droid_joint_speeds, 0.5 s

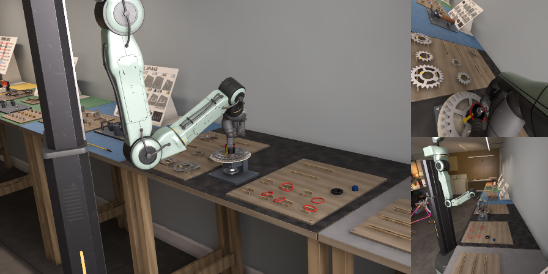R joints -11 -3 122 32 -96 -46, 432 191 106, -2 3 -100, 38 92 2, 19, tips 22 30 129, 23 82 131, 8 53 81, -13 50 72. Torso joints 751. Base. Camera -66 -1510 691, 22 93 -29, 96 -26 -8

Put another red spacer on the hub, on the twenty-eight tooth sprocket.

[0.00, -0.03, -0.06, 0.00, 0.07, -0.05, 0.86, 0.000, 0.000, 0.000, 0.000, 0.000, 0.000, 0.000, 0.000, 0.000, 0.000, 0.000, 0.000, 0.000, 0.000, 0.000, 0.000]
